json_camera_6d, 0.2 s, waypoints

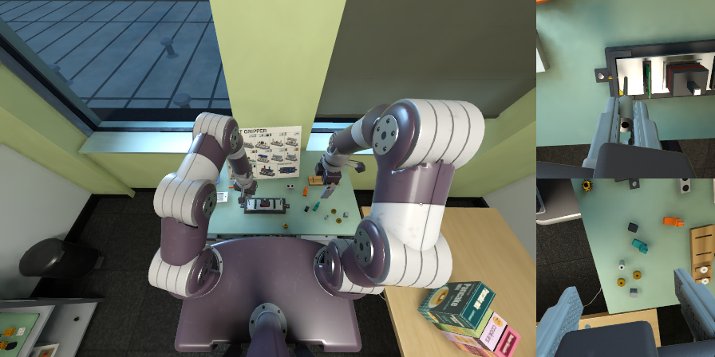R 210 21 692, -1 54 84, 0 -84 54, 94. L -100 84 874, 0 53 85, 96 23 -14, 15. Base. Head 0 58. Camera 911, 0 -53 -85
{"right": {"position": [0.210, 0.021, 0.692], "rotation": [-1.000, -0.005, -0.003, 0.003, -0.844, 0.537], "gripper": 0.094}, "left": {"position": [-0.100, 0.084, 0.874], "rotation": [0.267, -0.817, 0.512, 0.964, 0.229, -0.139], "gripper": 0.015}, "base": [0.000, 0.000, 0.000], "head": [0.001, 1.007]}

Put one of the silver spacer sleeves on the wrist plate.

{"right": {"position": [0.210, 0.021, 0.692], "rotation": [-1.000, -0.008, -0.002, 0.006, -0.844, 0.536], "gripper": 0.094}, "left": {"position": [-0.100, 0.088, 0.882], "rotation": [0.267, -0.814, 0.516, 0.964, 0.222, -0.148], "gripper": 0.000}, "base": [0.000, 0.000, 0.000], "head": [0.001, 1.007]}
